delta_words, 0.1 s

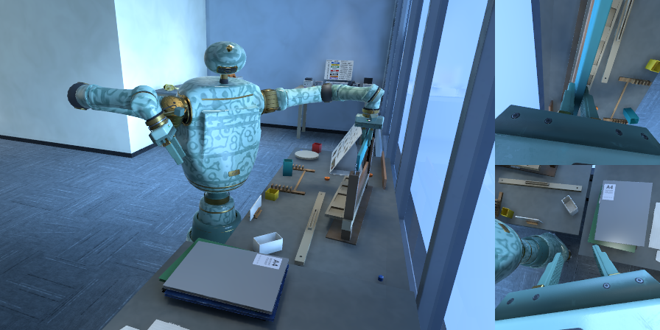R -215 362 1037, 47 88 3, 6 1 -100, 56. L 527 413 1410, 0 100 2, -91 0 41, 12. Base. Camera 744, 1 35 94, 100 -2 0

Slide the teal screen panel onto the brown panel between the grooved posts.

R right 0 L up 1 tipaway 0 close 12 B500500500
